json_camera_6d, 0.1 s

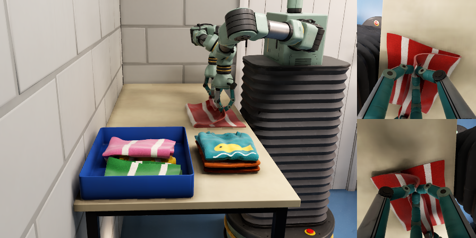R 166 -112 1731, 0 95 31, 77 20 -61, 4, tips 0 -12 143, 8 4 142, -8 3 142. L 183 -45 1535, -1 95 31, -64 23 -73, 5, tips 0 4 146, 10 -8 145, -12 -8 144. Base. Camera 506, 1 -95 -31
{"right": {"position": [0.166, -0.112, 1.731], "rotation": [0.640, -0.239, 0.731, 0.769, 0.201, -0.607], "gripper": 0.004, "thumb": [0.000, -0.012, 0.143], "index": [0.008, 0.004, 0.142], "middle": [-0.008, 0.003, 0.142]}, "left": {"position": [0.183, -0.045, 1.535], "rotation": [0.768, 0.202, -0.607, -0.640, 0.235, -0.732], "gripper": 0.005, "thumb": [0.000, 0.004, 0.146], "index": [0.010, -0.008, 0.145], "middle": [-0.012, -0.008, 0.144]}, "base": [0.000, 0.000, 0.000]}

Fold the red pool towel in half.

{"right": {"position": [0.178, -0.100, 1.735], "rotation": [0.639, -0.239, 0.731, 0.769, 0.201, -0.607], "gripper": 0.025, "thumb": [0.000, 0.013, 0.126], "index": [-0.021, -0.012, 0.116], "middle": [0.021, -0.012, 0.115]}, "left": {"position": [0.194, -0.033, 1.540], "rotation": [0.768, 0.203, -0.608, -0.641, 0.235, -0.731], "gripper": 0.038, "thumb": [0.000, -0.026, 0.121], "index": [-0.027, 0.016, 0.110], "middle": [0.020, 0.012, 0.115]}, "base": [0.000, 0.000, 0.000]}
